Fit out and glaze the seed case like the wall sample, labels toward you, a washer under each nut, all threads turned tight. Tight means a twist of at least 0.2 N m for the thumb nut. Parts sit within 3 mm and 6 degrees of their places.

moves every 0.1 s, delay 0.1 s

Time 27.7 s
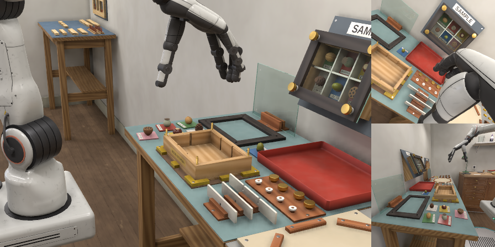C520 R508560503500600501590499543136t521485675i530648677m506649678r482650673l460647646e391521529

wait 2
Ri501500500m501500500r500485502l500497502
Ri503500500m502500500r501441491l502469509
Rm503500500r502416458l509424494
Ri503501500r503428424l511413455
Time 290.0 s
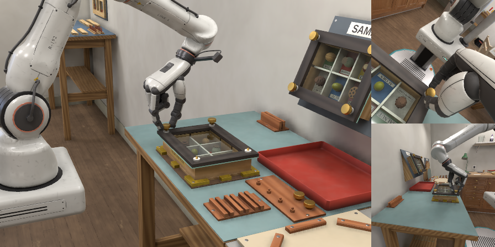C520 R488614577502600499409502460008t520547676i522587678m510564589r486561580l469560572e436509543

R500500500503531500500
R500500500t504519495
hold
R500501500501500500500
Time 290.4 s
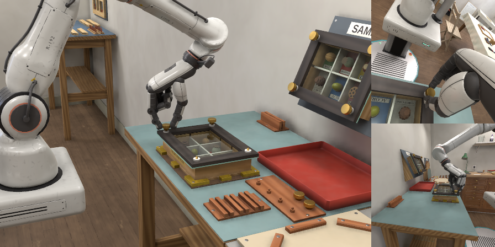C520 R488614577502600500400502496008t521546676i522587678m510564589r486561580l469560572e438508538

Rt503514496i502486496
R500500500499499501500t501505499i501495499
R500500500498497502500t500499500i500501500
R500500501499495502500t500499500
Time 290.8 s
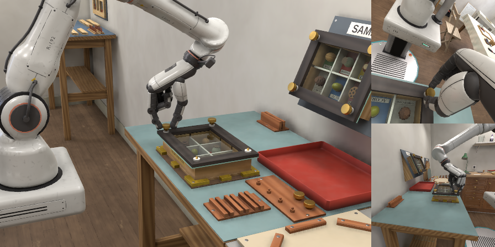C520 R488614577501600500400501495009t521546677i523588678m510564589r486561580l469560572e438508538

R500500500499489501500t500498500i500501500
R500500500500472500500t500498500i500502500
R499500500500456500500t500496500i500504500
R499499500500450501500
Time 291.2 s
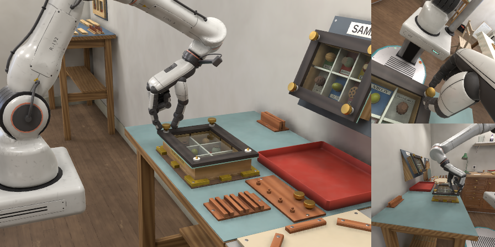C520 R489614577500600499406499465013t521543677i523591678m510564589r486561580l469560572e439510541

R499499500500449501500t500497500i499502500m500499505r500499502l501498503
R499499500499450500500m500498510r500495505l500498504
R499499500499449500500m499498512r500497508l501497508
R499499499500448500500r500499505l500499505
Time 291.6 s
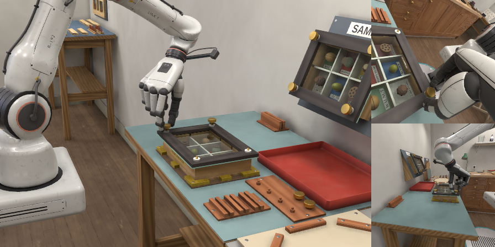C520 R489614577499600499457499410017t521540677i522594678m510562596r486558583l469558576e432508545

R499499499500447500500m499500507r500500504l501500504
R499498499500448500500m500500503r500500503l500500502
R499498499500449500500m500500503l501500502
R499498499500449500500m500501502r500500503l500500502
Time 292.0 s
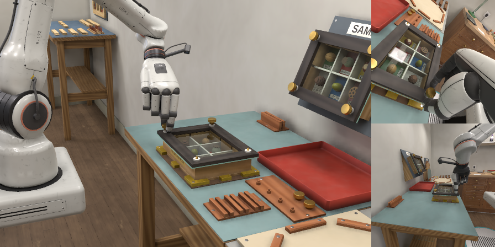C520 R489614577499600499535500406017t521540677i522594678m509561603r486557589l469557581e418502538

R499497499500453500500r500500503l500500502
R500490497501471500500r500500503
R504484494501490499500m500500501l501499501
R517488484l501499501
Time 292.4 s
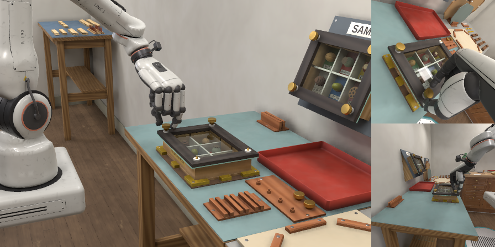C520 R489612576499600499579500439017t521540677i522594678m509562605r486557593l469557583e405499523

R529495473r500500501l501499501
R535499465
R537499462
R538500462
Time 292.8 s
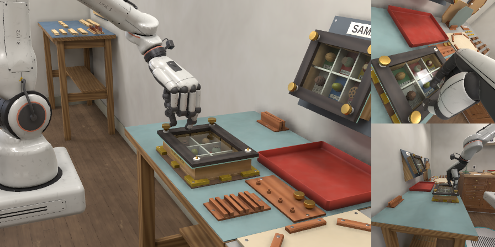C520 R501610564499600499579501439017t521540677i522594678m509562605r486557594l470555584e404498520

R538500462
R538500462
R538499462500500498500
R538499462
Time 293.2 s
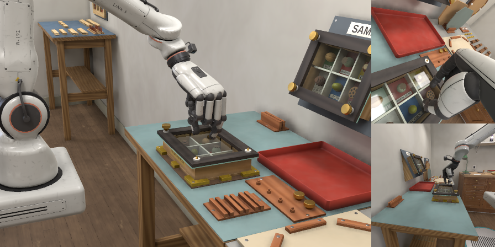C520 R518610548498600500579501439017t521540677i522594678m509562605r486557594l470555584e408499521

R538500462
R538500462
R537500463
R538500463
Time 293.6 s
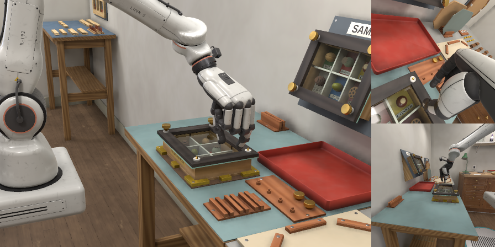C520 R535610532499600500579501439017t521540677i522594678m509562605r486557594l470555584e416500522

R538500462
R538499462
R537499463500500498500
R538500463
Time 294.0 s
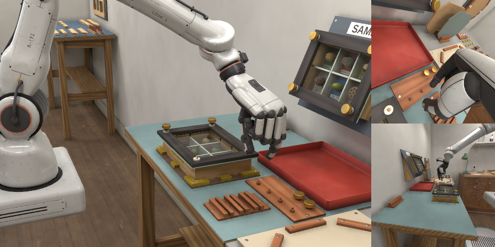C520 R552610515499600500579501439017t521540677i522594678m509562605r486557594l470555584e428502521

R538500462
R537499463
R536501464500501498500
R530508469
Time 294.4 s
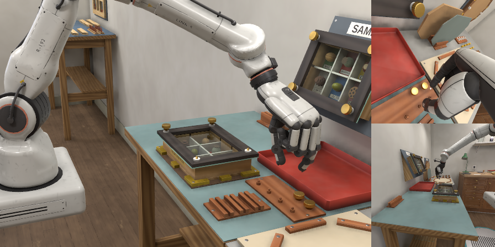C520 R568610499499600500579501439017t521540677i522594678m509562605r486557594l470555584e441508518

R522517478
R511523489
R503527496
R500525500
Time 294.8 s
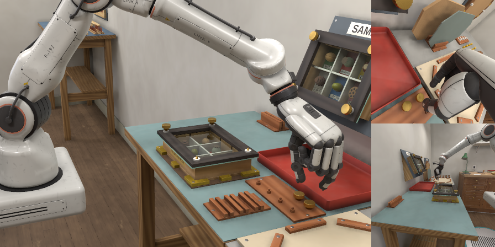C520 R577618491500600501579501439017t521540677i522594678m509562605r486557594l470555584e452514514

R499519501
R499509500
R499502500
hold
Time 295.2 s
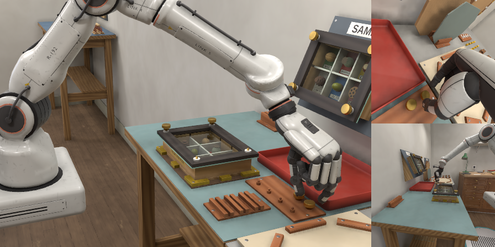C520 R577625491500600500579500439017t521540677i522594678m509562605r486557594l470555584e455516514

hold
hold
hold
R498498501m499500500
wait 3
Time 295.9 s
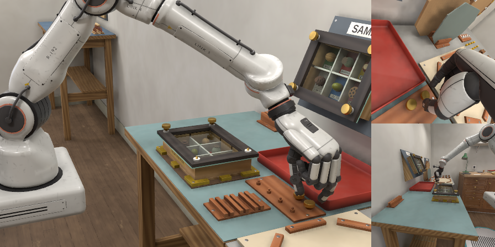C520 R577625491501600500579500439017t521540677i522594678m508562605r486557594l470555584e454515514

R499506501
R499512501i501500500
R499514500
R499511500m499500500
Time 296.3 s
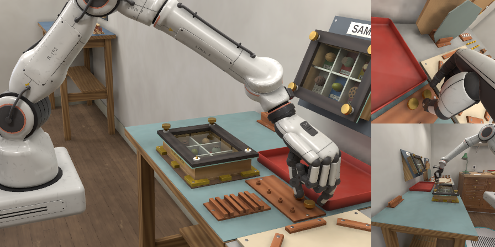C520 R577628491500600500579500439017t521540677i522594678m508562605r486557594l470555584e455516514

R498506500
hold
Rm499500500
hold
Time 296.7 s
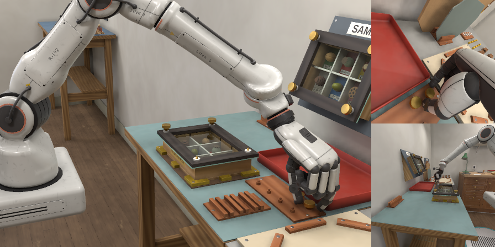C520 R577631491501600500579499439017t521540677i523594678m507562605r486557594l470555584e456517514

Rt501503500i500498500
Rt500505500i500495500
Ri501495500
Rt500504500i501494500m499500500
Rt500501500i501497499
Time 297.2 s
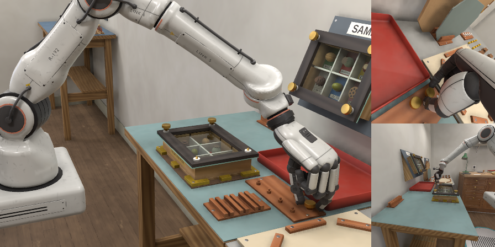C520 R577631491501600500579499439011t521544677i524591679m507561605r486557594l470555584e456517514

Rt501506498i501492497m500500498r500500498l500500499
R499501500t501512497i501487496m501500495r500500496l501500496
Rt502515496i501486496r500500496
R499500500m501500495r500500496l501501496
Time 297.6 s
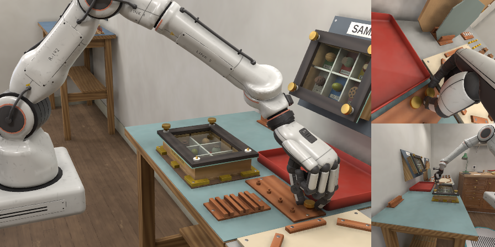C520 R577631491501600500579500439008t521545676i525587678m507562602r486557591l470555582e457517514

Rt502515496i500488497m501500496r500500496l501501496
Ri500488496m501500496r500500496
Rm501500496r500501496l500501497
Rm500500496r499501496l500501497
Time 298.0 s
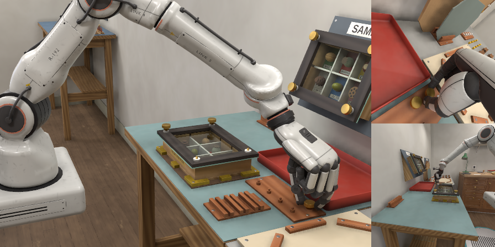C520 R577631491501600500579500439008t521546676i524587678m508562597r486557586l471557578e457517514

R499499500t502514496i500488496m501500496r499501496l500501497
R499493499m501500496r499501496l500501497
R499486499t501512496i500489497m501501496
R499476500t501510497i501491498m500501497r500502498l500501498
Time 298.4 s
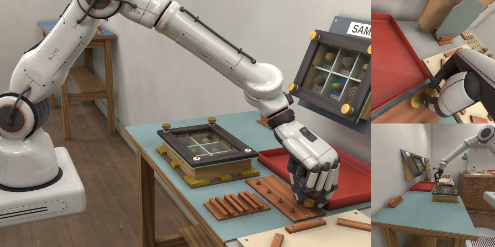C520 R577629491501600500579500439008t522546676i522587677m510562592r486558582l469558574e456517514

R499469501m500502498
R497460505t500510497i502489497r500502499l500501499
R492458511r499502499
R484468524t500512497i502487496
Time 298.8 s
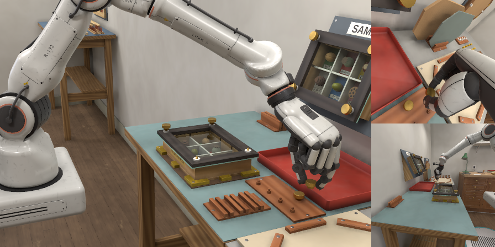C520 R576615493501600500579499439009t522546676i522588678m510564589r486560580l469559572e451513514

R476484536t500513497i502485496
R472495542
R471498544i502486496
R471499543
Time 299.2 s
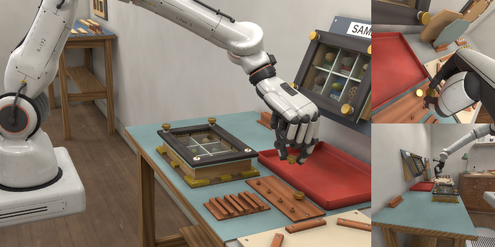C520 R566608508502600500579499439009t521546676i522588678m510564589r485561580l469560572e441507519

R471500542
R471500542
R472500542
R474500540
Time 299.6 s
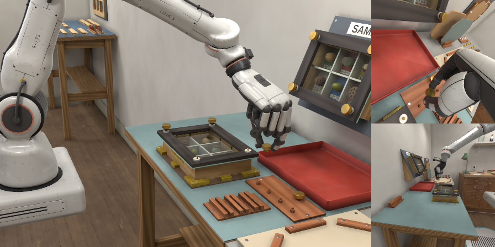C520 R554608527502600500579499438009t521546676i522588678m510564589r485561580l469560572e432504524

R478501533
R485504521
R492508511
R496506504
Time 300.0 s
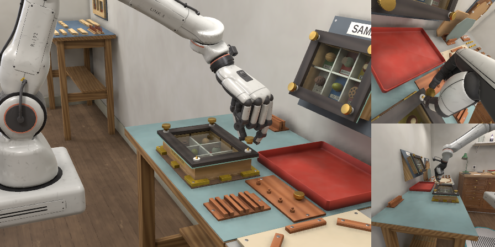C520 R546609540501600500579499439009t521546676i522588678m510564589r485561580l469560572e427502526

Rt499514496
hold
hold
hold
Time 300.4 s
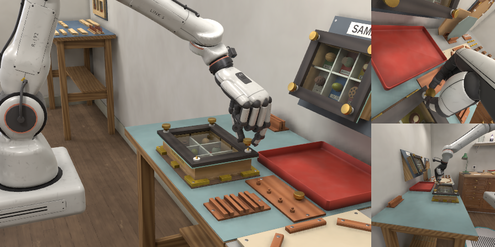C520 R545611540501600500579500439008t519546676i522588678m510564589r485561580l469560572e427502527

Rt502511497i502488497
R500500499t501506498i501493498r500501499
Rt501505498i501494498r500501500
Rt501505499
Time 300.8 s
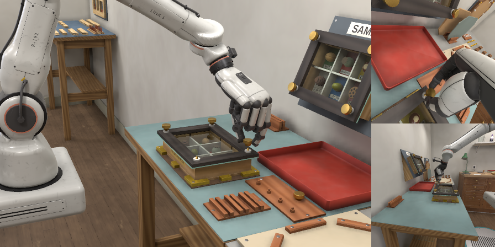C520 R545611540501600500579500439009t519546676i523588678m510564589r485561579l469560572e427502527

R499499499m499500501l501499501
hold
hold
R500501499501500500500t501509498i501493498
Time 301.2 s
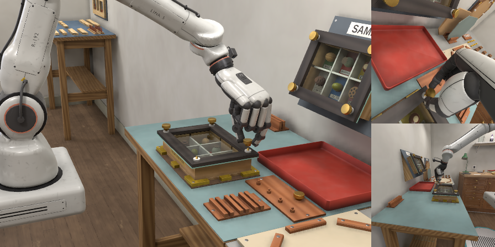C520 R545611540501600500579500439010t519545676i523588678m509564590r486561580l469559573e427502527

R500503500502500499500
R500505500502500499500i501492498m500500499l500501500
R499504499r500500499
R499504499
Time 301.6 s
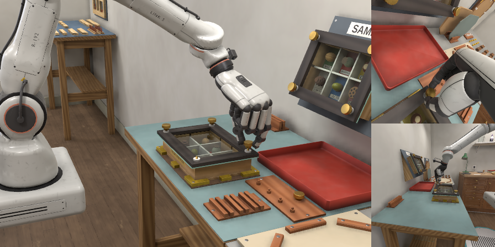C520 R546613540501600503579501439009t519546676i523588678m509564589r486561580l469559573e428503526

R499503500
R499502500500505500500t501510497i501491497l501500500
R499500499501514500500t501512497i501489497
R500501499501528501500t501514496i501487496
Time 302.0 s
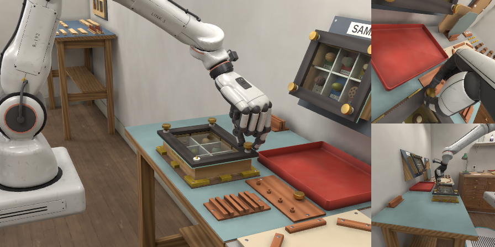C520 R546614541502600503575501434009t519546676i523588678m509564589r486561580l469560572e429503527

R500500499500541501500t502517495i502484496
R500500499500548502500t502519494i502483495
R499501499500549502500t503521494i503482495
R499501499500550503500
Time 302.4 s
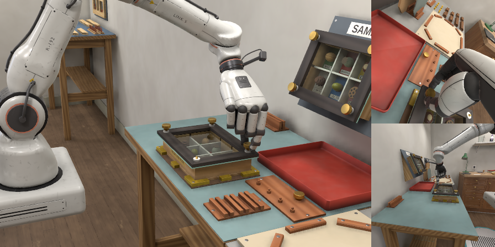C520 R546614540503600503523503403008t519546676i523587678m509564589r486561580l469560572e441509533

R499501499501551503500i502483494
R499501498501550502500
R499501498501550502500t503519494
R499501499502550503500
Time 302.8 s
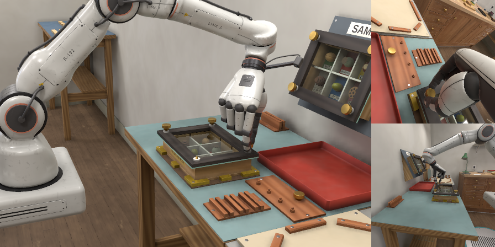C520 R546614540503600502448503415008t519546677i523586678m509564589r486561580l469560572e459522538

R499501499502550502500t503521494
R499501499502550502500
R498501499502550502500
R498500499502546501500
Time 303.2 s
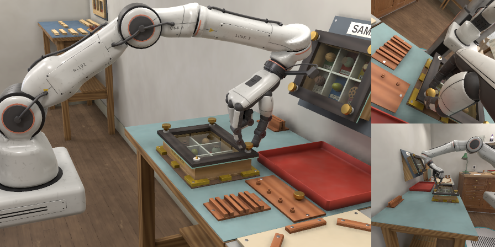C520 R546614540502600501403502474008t519546676i522587678m509564589r486561580l469560572e473537533

R498500499502540501500
R499500499503532501500
R499500499502518500500
hold
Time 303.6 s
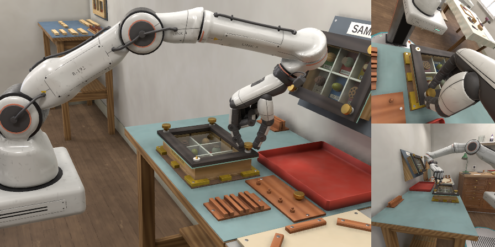C520 R545614539501600502404500529008t518546676i522587678m509564589r486561580l469560572e476539525

hold
R499500501498499500500t504517495i502485496
R499499501495497500500t502507498i501494498
R499499501496494500500t500499500i500501500
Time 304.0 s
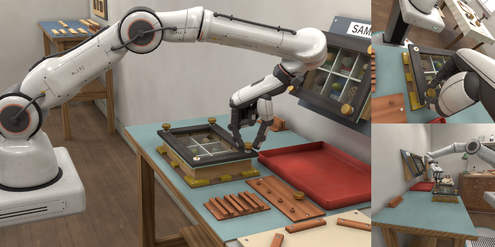C520 R545614540501600500404501529008t519546676i522587678m509564589r486561580l469560572e476538524

R499500500499490500500
R499499500500480501500t500498500i500501500
R500499500500469501500t500498500i500502500
R500500501499461501500t500495500i500504500m500500501r500500501l500500501
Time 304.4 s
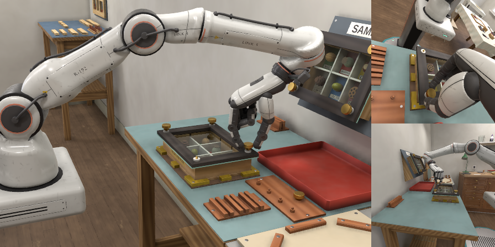C520 R546614539501600498400501506012t519544677i522589678m509564589r486561580l469560572e476540528

R499500501499455501500t501496500i499505500m500500503r500500504l500500504
R499499501498451501500t502497500m500498510r500499506l501497507
R499499500498451501500i499501500m500499506r500498505l501496508
R499499500498450501500t502500500m500499510r500495506l501497506
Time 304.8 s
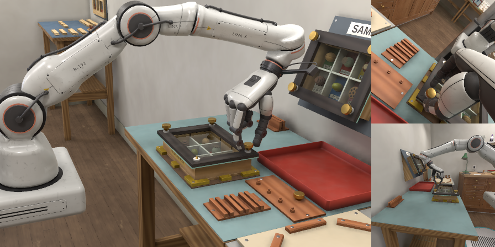C520 R546614540501600499419500441018t520539677i522595678m509562595r486560585l469558578e472536536

R499498500499451501500m500500508r500496506l500500502
R499498501499450501500r500499507l501500503
R499498501499451500500r500500503
R499498501499451500500m500500502r500501502
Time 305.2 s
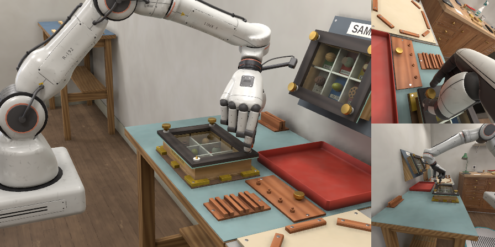C520 R546614540500600498481498402017t521539677i521594678m509562604r486557592l469556583e458521539

R499498501499451500500r500500501l501500501
R499498501500450500500
R498498501501452500500
R498495500501461500500
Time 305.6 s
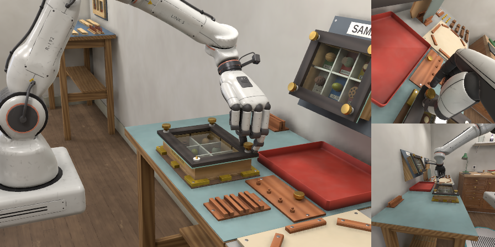C520 R546614540500600497554498416017t521539677i521594678m509562605r486557594l470556584e440508533

R500488498500481499500
R505485490501495499500
R515490477
R523497466
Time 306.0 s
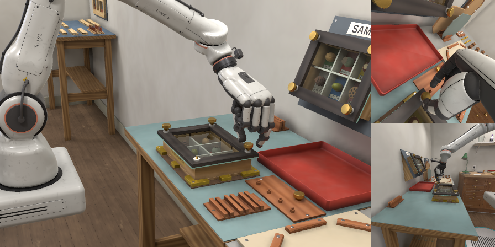C520 R548610537500600498574498433017t521539677i521594678m509562605r486557594l470556584e430504528

R526500462
R527500459501500499500
R528499458501500499500
R528499459501501499500
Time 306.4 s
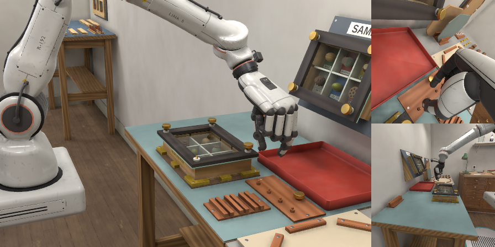C520 R560610520500600499574500433017t521539677i521594678m509562605r486557594l470556584e437506524

R528500460
R524505464
R517513475500500499500
R510521485
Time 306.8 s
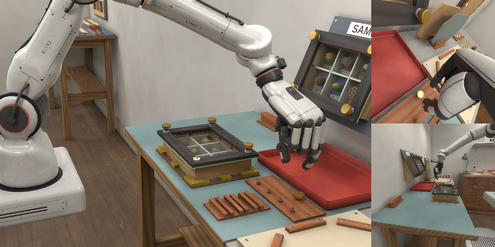C520 R571612504499600500574501432017t521539677i521594678m509562605r486557594l470556584e446510520

R504526493
R500524499
R498520500
R498513500500500499500
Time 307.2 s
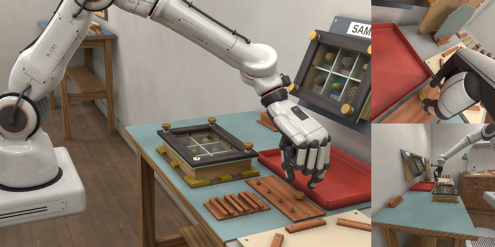C520 R573622502500600500574500432017t521539677i521594678m509562605r486557594l470556584e452514519

hold
hold
hold
hold
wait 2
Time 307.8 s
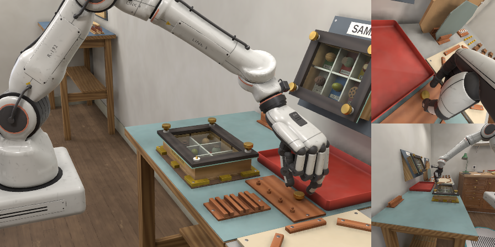C520 R573625502500600500574500432017t521539677i521594678m509562605r486557594l470556584e453514519

R499499501
hold
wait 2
R499506500
R500512500
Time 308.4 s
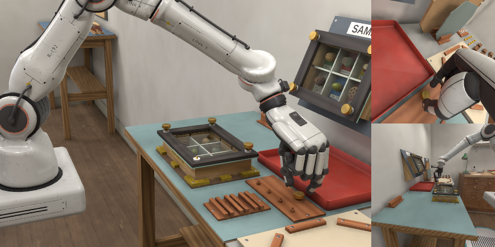C520 R573625502500600500574500432017t521539677i521594678m509562605r486557594l470556584e453514519

R500514500
R499511500
R498506500
hold
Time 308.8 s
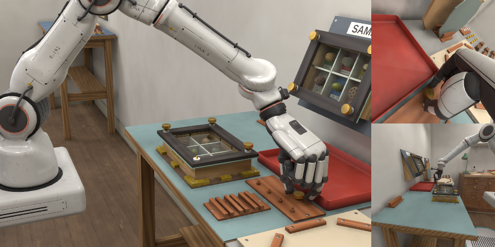C520 R573631502500600500574500432017t521539677i521594678m509562605r486557594l470556584e455516519

hold
Rt500505500i500496500
hold
Rt500505500i500495500
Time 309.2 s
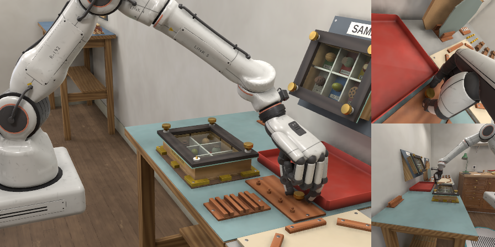C520 R573631502501600500574500432015t521542677i521593678m509562605r486557594l470556584e455516519

Rt500504500i501494500
Rt500504500
Rt500503499i500495499
Rt501508497i501491497m500500497r500501497l500500498
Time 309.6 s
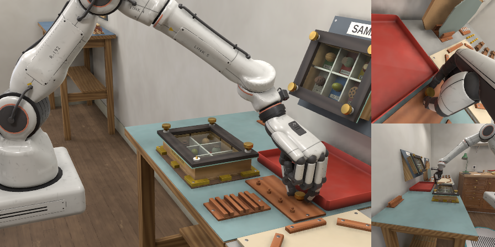C520 R573631502501600500574500432009t521545677i522590679m509562605r486557594l470556584e455516519

Rt501513496i502486495m500499495r500500496l500500496
Rt501514496i502486496r500500496l501500496
Rm500500495r500500496l501501496
Rm500500495r500500496l501501496
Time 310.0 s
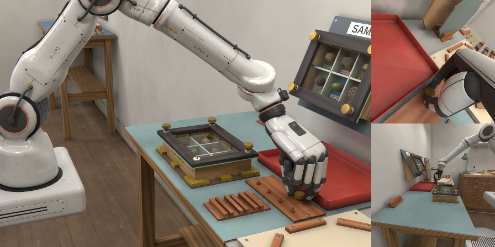C520 R573631502501600500574500432007t521546676i522588678m509561601r486557590l470556580e455516519

Rt502514496r500501496
Rm500500496r500501496l500501497
R499497500m500500496r500501496l500501497
R499491500
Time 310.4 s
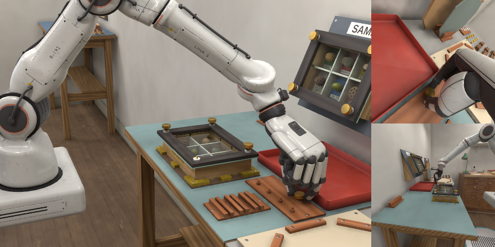C520 R573631502501600500574500432007t521547676i522588678m510562595r486558585l470558576e455516519

R499481500m500500496r499501497l500501497
R499473500
R497465501m500501497r499502498l500501498
R492459503
